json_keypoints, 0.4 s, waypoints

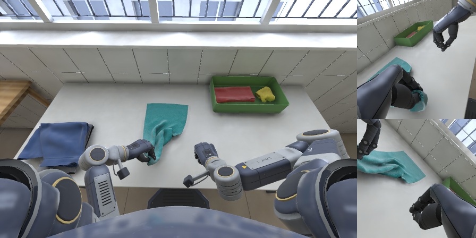R 270 -89 898, 9 2 -100, 97 24 9, 0, tips 12 43 121, 22 46 124, 3 51 126, -13 51 121, -27 53 109. L 264 115 899, -14 -32 -94, -78 62 -9, 0, tips 16 -37 125, 21 -50 125, 2 -48 126, -13 -47 122, -27 -49 109. Base. Head 0 58. Camera 100 -1 1487, 53 0 -85, 0 -100 0
{"right": {"points": [258.8, -91.5, 1017.2, 260.0, -91.5, 896.8, 279.3, -86.7, 898.7], "thumb": [11.7, 42.6, 121.2], "index": [22.5, 46.4, 124.3], "middle": [3.2, 50.7, 125.9], "ring": [-12.9, 51.0, 121.2], "little": [-27.2, 52.6, 109.4]}, "left": {"points": [281.3, 152.8, 1011.9, 256.3, 120.8, 898.5, 271.9, 108.4, 900.3], "thumb": [15.8, -37.4, 124.6], "index": [21.2, -49.8, 125.5], "middle": [1.9, -48.0, 126.1], "ring": [-12.7, -47.2, 121.8], "little": [-27.2, -49.2, 108.7]}, "base": [0.0, 0.0, 0.000], "head": [0.000, 1.011]}

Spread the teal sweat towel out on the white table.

{"right": {"points": [260.2, -89.5, 1016.3, 261.2, -89.5, 895.9, 280.6, -84.7, 897.7], "thumb": [12.5, 42.1, 122.2], "index": [23.4, 50.2, 125.3], "middle": [3.7, 49.9, 125.2]}, "left": {"points": [283.1, 153.8, 1010.1, 257.9, 121.8, 896.8, 273.5, 109.4, 898.6], "thumb": [19.4, -70.8, 108.4], "index": [18.9, -30.4, 116.5], "middle": [5.2, -37.4, 120.4], "little": [-27.1, -49.2, 108.7]}, "base": [0.0, -0.2, 0.000]}
